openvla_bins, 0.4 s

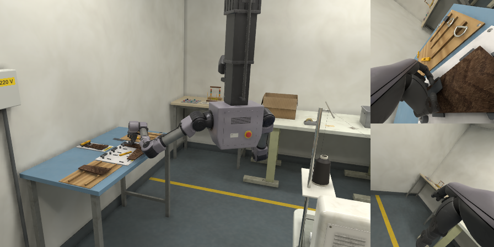R 462 -6 2347, -12 72 69, -20 -69 69, 96, tips 15 -12 123, 26 105 124, 5 106 125, -16 106 122, -40 102 103. L -411 155 2183, -33 87 37, -7 37 -93, 10, tips 15 -27 109, 22 -60 111, 5 -45 63, -12 -44 56, -28 -40 51. Base. Camera 773, 1 -96 -28

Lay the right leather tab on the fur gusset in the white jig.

128 128 128 128 128 128 255 128 128 128 128 128 128 128 128 128 128 128 128 128 128 128 125 129 124 128 143 133 0 128 128 128 128 128 128 128 128 128 128 128 128 128 128 128 128 128 128
